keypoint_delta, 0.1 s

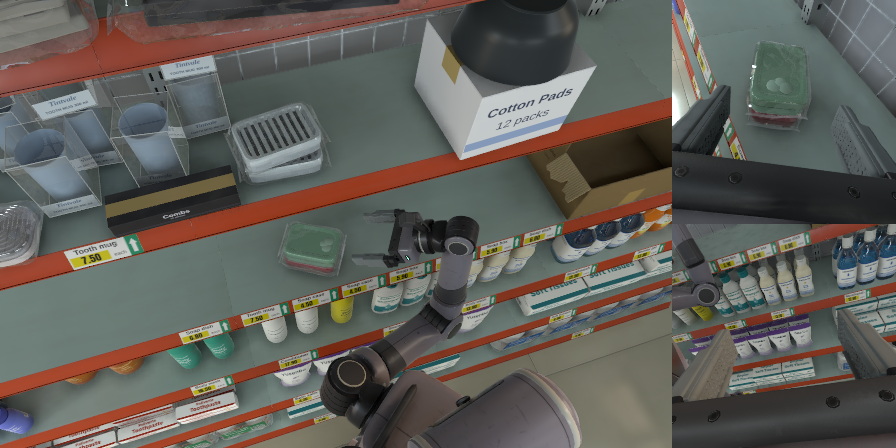R 664 931 85, -31 35 89, 95 9 30, 94. L 69 927 507, -86 46 22, 25 0 97, 94. Camera 2222, 1 86 50, 100 -1 0

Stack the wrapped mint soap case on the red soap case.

done
